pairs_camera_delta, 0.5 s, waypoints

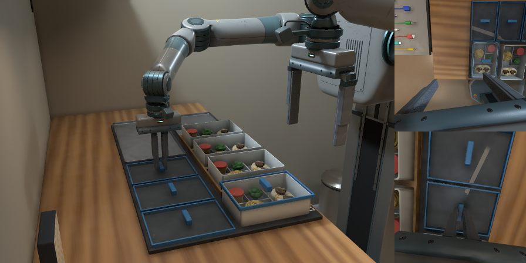R -112 105 1210, 1 93 36, -96 12 -27, 13. L 241 -7 810, 2 93 36, -44 -31 84, 128. Base. Camera 1399, -2 -93 -35

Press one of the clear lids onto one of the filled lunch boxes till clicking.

R: position x=+23 y=-80 z=+5 rotation rx=+0.1 ry=+0.1 rz=+0.0 grip=-3 | L: position x=+0 y=+0 z=+0 | base forward=+0 left=+0 turn_left=+0.0
